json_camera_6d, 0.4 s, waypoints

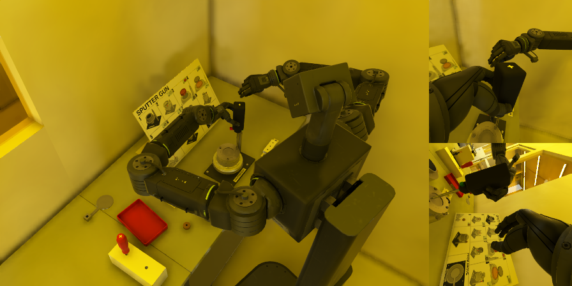R 117 -191 1475, -63 35 69, -72 7 -69, 16, tips 13 25 105, 19 54 105, 6 54 105, -8 34 55, -17 32 50. L 85 -90 1375, 77 45 45, -8 76 -64, 37, tips 12 -15 104, 21 -65 106, 5 -64 105, -9 -36 47, -18 -35 43. Base. Camera 1249, 0 -66 -75
{"right": {"position": [0.117, -0.191, 1.475], "rotation": [0.297, 0.932, -0.207, -0.715, 0.073, -0.695], "gripper": 0.016, "thumb": [0.013, 0.025, 0.105], "index": [0.019, 0.054, 0.105], "middle": [0.006, 0.054, 0.105], "ring": [-0.008, 0.034, 0.055], "little": [-0.017, 0.032, 0.050]}, "left": {"position": [0.085, -0.090, 1.375], "rotation": [0.637, -0.457, -0.621, -0.076, 0.765, -0.640], "gripper": 0.037, "thumb": [0.012, -0.015, 0.104], "index": [0.021, -0.065, 0.106], "middle": [0.005, -0.064, 0.105], "ring": [-0.009, -0.036, 0.047], "little": [-0.018, -0.035, 0.043]}, "base": [0.000, 0.000, 0.000]}

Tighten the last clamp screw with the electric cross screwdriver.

{"right": {"position": [0.117, -0.191, 1.474], "rotation": [0.297, 0.932, -0.206, -0.716, 0.074, -0.694], "gripper": 0.016, "thumb": [0.013, 0.024, 0.104], "index": [0.019, 0.054, 0.105], "middle": [0.006, 0.054, 0.106], "ring": [-0.008, 0.034, 0.055], "little": [-0.018, 0.032, 0.049]}, "left": {"position": [0.086, -0.086, 1.375], "rotation": [0.637, -0.430, -0.640, -0.076, 0.791, -0.607], "gripper": 0.022, "thumb": [0.017, -0.038, 0.098], "index": [0.019, -0.051, 0.103], "middle": [0.005, -0.055, 0.102], "ring": [-0.009, -0.035, 0.047], "little": [-0.018, -0.035, 0.043]}, "base": [0.000, 0.000, 0.000]}
